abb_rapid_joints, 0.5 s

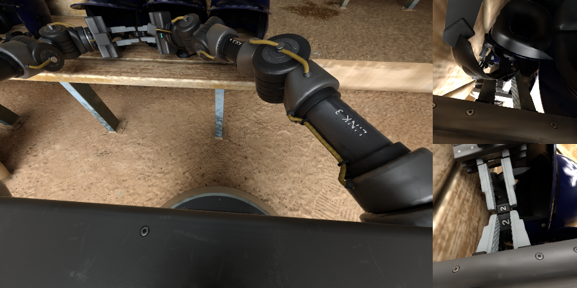R joints 92 -20 -109 31 3 18 -150, 715 301 55, 37 91 -19, 30 7 95, 18. L joints 92 57 -105 73 10 43 -161, 707 336 55, 51 -86 -9, 30 7 95, 22. Torso joints 73. Head 4 59. Camera 118 5 323, 51 3 -86, 7 -100 0
T_ROB_R: MoveAbsJ [91.8,-19.9,-109.3,31.5,3.1,17.5,-150.0], vmax, fine, tool0;
T_ROB_R: g_MoveTo 18.4;
T_ROB_L: MoveAbsJ [91.9,57.5,-105.1,73.1,9.8,43.4,-161.5], vmax, fine, tool0;
T_ROB_L: g_MoveTo 22.0;
Set_torso [72.9];
Set_head [3.8,59.0];

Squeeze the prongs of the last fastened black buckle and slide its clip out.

T_ROB_R: MoveAbsJ [91.8,-19.5,-109.4,31.2,3.1,17.7,-150.1], vmax, fine, tool0;
T_ROB_R: g_MoveTo 12.8;
T_ROB_L: MoveAbsJ [91.9,57.9,-105.1,73.2,9.9,43.8,-161.5], vmax, fine, tool0;
T_ROB_L: g_MoveTo 0.0;
